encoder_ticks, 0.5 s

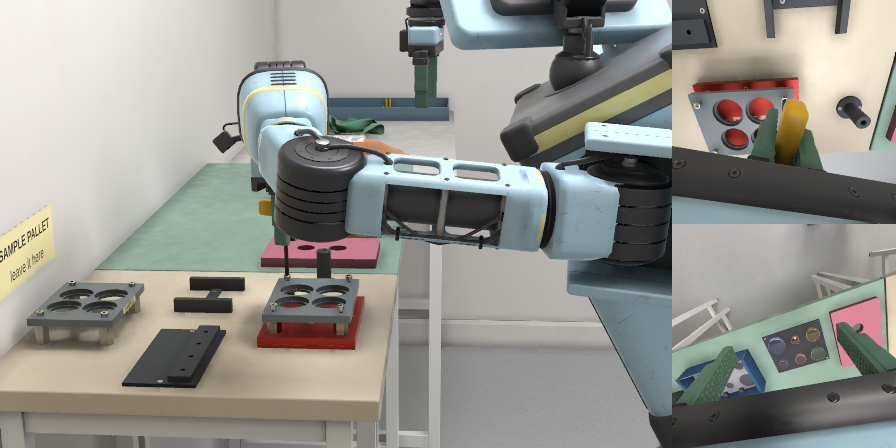R joints 25 120 28 110 126 -99 31, 375 -398 247, 0 0 -100, 0 100 0, 110. L joints 123 17 -78 88 94 -103 -117, 511 43 113, -1 0 -100, -16 -99 0, 15. Torso joints 386. Base. Camera 127 1398 511, 22 -94 -26, -98 -22 -2
2331,3408,2361,3304,3482,925,2406,110,3448,2236,1159,3049,3121,872,718,15,386,0,0,2048

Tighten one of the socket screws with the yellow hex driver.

2333,3408,2361,3304,3482,923,2406,110,3456,2236,1159,3049,3127,872,199,0,385,0,0,2048
